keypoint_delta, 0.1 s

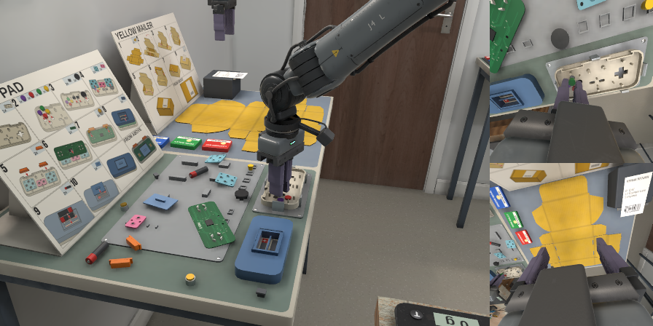R -59 213 1283, 0 100 0, 24 0 97, 94. L 72 430 744, 0 100 0, 63 0 78, 13. Base. Camera 470, 0 45 89, 100 0 0

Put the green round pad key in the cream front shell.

R500500500 L500502501497500496503500503
